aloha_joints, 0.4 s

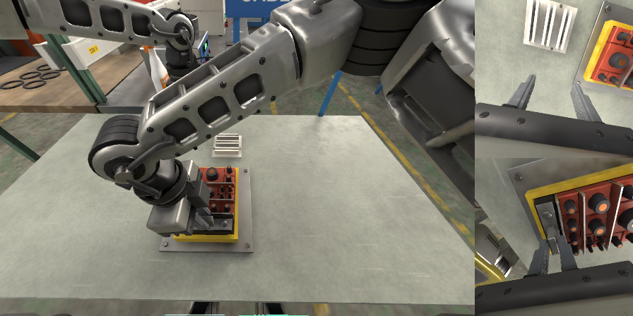R joints 110 -13 -106 103 -70 80 19, 249 71 84, 0 -24 -97, 100 -1 0, 18. L joints 116 21 -123 80 -61 73 -43, 511 120 134, 0 0 -100, -100 1 0, 60. Torso joints 410. Base. Head 0 49. Camera 118 0 420, 66 0 -75, 0 -100 0
[2.016, 0.375, -2.143, 1.402, -1.072, 1.281, -0.750, 0.55, 1.911, -0.226, -1.845, 1.790, -1.217, 1.403, 0.331, 0.16, 0.410, 0.000, 0.000, 0.000, 0.001, 0.850]

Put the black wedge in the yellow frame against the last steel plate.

[2.016, 0.374, -2.143, 1.401, -1.072, 1.281, -0.749, 0.55, 1.947, -0.187, -1.803, 1.820, -1.185, 1.435, 0.325, 0.16, 0.410, 0.000, 0.000, 0.000, 0.001, 0.849]
